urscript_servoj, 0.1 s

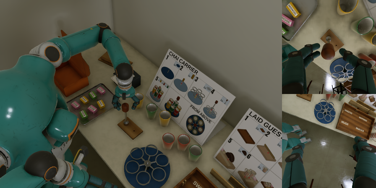R joints 0 121 34 141 -63 57 -96, 306 -206 1109, 33 26 -91, 90 -38 22, 126, tips 0 -75 146, 12 74 147, -12 74 147. L joints 49 70 -43 130 -102 95 67, 332 252 895, -1 0 -100, 100 2 -1, 50, tips 0 36 145, 12 -31 147, -12 -31 147. Torso joints 482. Base. Camera 476 -507 1894, -6 64 -76, 99 11 1
servoj([0.0075, 2.1199, 0.5963, 2.4571, -1.0948, 0.9994, -1.6735]) # right
rq_move(0) # right
set_thumb([0.000, -0.075, 0.146]) # right
set_index([0.012, 0.074, 0.147]) # right
set_middle([-0.012, 0.074, 0.147]) # right
servoj([0.8478, 1.2260, -0.7542, 2.2735, -1.7741, 1.6496, 1.1752]) # left
rq_move(153) # left
set_thumb([0.000, 0.036, 0.145]) # left
set_index([0.012, -0.031, 0.147]) # left
set_middle([-0.012, -0.031, 0.147]) # left
set_torso([0.482])
set_base([0.000, 0.000, 0.0000])

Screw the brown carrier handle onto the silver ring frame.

rq_move(174) # left
set_thumb([0.000, 0.031, 0.145]) # left
set_index([0.012, -0.025, 0.146]) # left
set_middle([-0.012, -0.027, 0.147]) # left
